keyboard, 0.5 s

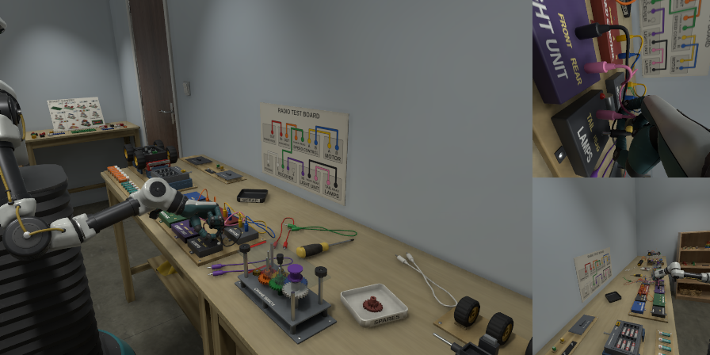R -151 480 929, 55 74 -40, 63 -5 77, 0, tips 15 35 107, 24 55 108, 7 45 62, -10 44 56, -22 42 50. Base. Camera 533, -1 31 95, 100 3 0

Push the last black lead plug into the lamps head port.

> d3 f1 s1
